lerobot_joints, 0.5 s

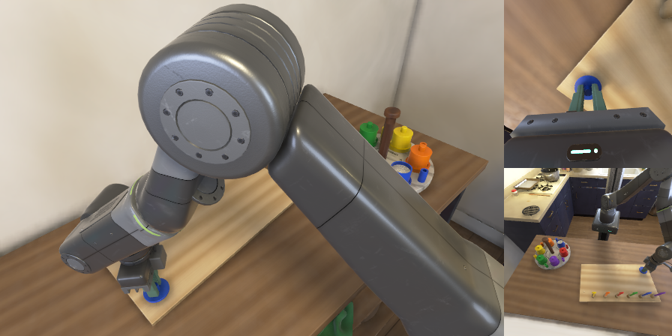R joints -42 55 74 0 51 160, 528 335 34, 0 -1 -100, 88 -47 0, 15. Torso joints 503. Base. Camera 99 313 631, 68 -36 -64, -52 -85 -7
{"j1.pos": -42.1, "j2.pos": 54.7, "j3.pos": 74.1, "j4.pos": -0.2, "j5.pos": 51.4, "j6.pos": 160.2, "grip.pos": 13, "t1.pos": 503.2, "forward.pos": 0.0, "left.pos": 0.0, "turn_left.pos": 0.0}

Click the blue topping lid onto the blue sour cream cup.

{"j1.pos": -40.7, "j2.pos": 50.8, "j3.pos": 76.5, "j4.pos": -0.2, "j5.pos": 53.0, "j6.pos": 158.7, "grip.pos": 0, "t1.pos": 503.3, "forward.pos": -0.1, "left.pos": 0.1, "turn_left.pos": 0.0}
